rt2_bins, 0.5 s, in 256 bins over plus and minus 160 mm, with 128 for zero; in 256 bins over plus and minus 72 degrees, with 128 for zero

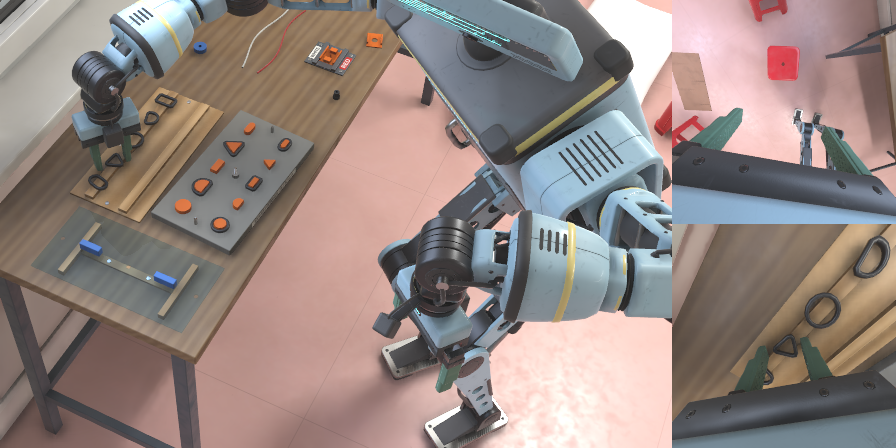R 647 -369 27, -1 0 -100, -100 -3 1, 46. L 429 364 306, 0 0 -100, 0 -100 0, 110. Base. Camera 919 911 1456, -32 -53 -78, -89 44 7

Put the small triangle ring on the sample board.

0 127 128 128 128 127 128 196 128 128 128 128 128 128 0 128 128 128
